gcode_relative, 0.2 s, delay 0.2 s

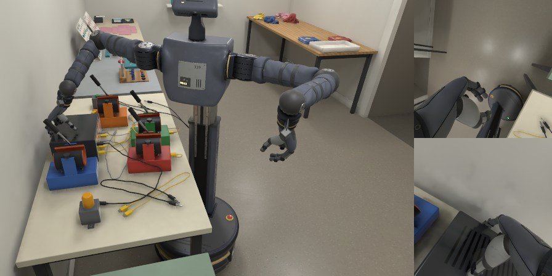R 263 -604 937, -8 21 -97, 39 -89 -22, 96, tips 15 -13 123, 24 103 125, 6 103 126, -10 40 66, -21 39 59. L 444 368 1132, -23 -63 -74, 14 -78 61, 28, tips 15 -25 125, 24 -68 126, 6 -68 126, -10 -40 66, -22 -39 59. Base. Camera 1341 370 1711, -83 -20 -52, -26 97 4

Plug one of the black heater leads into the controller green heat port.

T1 G91 G1 X-0.9 Y1.4 Z-0.4 A0.0 B0.0 C0.0 S85.8
T1 M100 (index) 0.4 0.9 -0.6
T1 M100 (middle) 0.3 2.1 0.4
T2 G91 G1 X0.0 Y0.0 Z0.0 A0.0 B0.0 C0.0 S27.5
